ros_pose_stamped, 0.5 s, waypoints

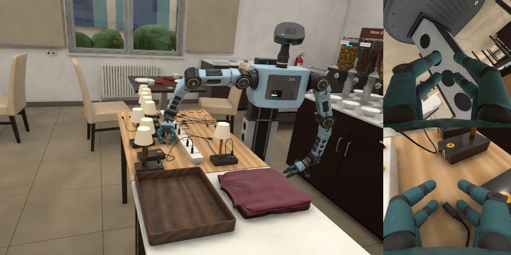R 116 -654 829, 87 -16 -46, -19 -98 0, 31, tips 18 -24 131, 19 23 131, -19 23 131, -19 -23 131. L -27 223 508, -10 -77 -63, 66 -53 53, 17, tips 19 17 131, 19 -17 131, -19 -16 131, -19 17 131. Base. Camera 1550 -751 1465, -92 16 -36, 14 99 7
right_pose: {position: {x: 0.1160, y: -0.6542, z: 0.8294}, orientation: {x: 0.851, y: -0.081, z: 0.517, w: 0.047}}
right_gripper: {position: 0.0308}
right_thumb: {thumb_x: 0.0184, thumb_y: -0.0237, thumb_z: 0.1314}
right_index: {index_x: 0.0186, index_y: 0.0234, index_z: 0.1312}
right_middle: {middle_x: -0.0186, middle_y: 0.0230, middle_z: 0.1315}
right_ring: {ring_x: -0.0186, ring_y: -0.0229, ring_z: 0.1313}
left_pose: {position: {x: -0.0265, y: 0.2230, z: 0.5078}, orientation: {x: 0.852, y: 0.302, z: -0.193, w: 0.381}}
left_gripper: {position: 0.0172}
left_thumb: {thumb_x: 0.0186, thumb_y: 0.0168, thumb_z: 0.1312}
left_index: {index_x: 0.0186, index_y: -0.0166, index_z: 0.1311}
left_middle: {middle_x: -0.0186, middle_y: -0.0164, middle_z: 0.1310}
left_ring: {ring_x: -0.0186, ring_y: 0.0167, ring_z: 0.1311}
base: {forward: 0.0000, left: 0.0000, turn_left: 0.000}

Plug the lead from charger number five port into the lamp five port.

right_pose: {position: {x: 0.1051, y: -0.6579, z: 0.8288}, orientation: {x: 0.853, y: -0.094, z: 0.511, w: 0.055}}
right_gripper: {position: 0.0271}
right_thumb: {thumb_x: 0.0184, thumb_y: -0.0207, thumb_z: 0.1304}
right_index: {index_x: 0.0186, index_y: 0.0201, index_z: 0.1302}
right_middle: {middle_x: -0.0186, middle_y: 0.0192, middle_z: 0.1305}
right_ring: {ring_x: -0.0186, ring_y: -0.0196, ring_z: 0.1303}
left_pose: {position: {x: -0.0262, y: 0.2233, z: 0.5084}, orientation: {x: 0.852, y: 0.303, z: -0.194, w: 0.381}}
left_gripper: {position: 0.0176}
left_thumb: {thumb_x: 0.0186, thumb_y: 0.0164, thumb_z: 0.1307}
left_index: {index_x: 0.0186, index_y: -0.0172, index_z: 0.1306}
left_middle: {middle_x: -0.0186, middle_y: -0.0168, middle_z: 0.1311}
left_ring: {ring_x: -0.0186, ring_y: 0.0165, ring_z: 0.1311}
base: {forward: -0.0005, left: -0.0009, turn_left: 0.001}
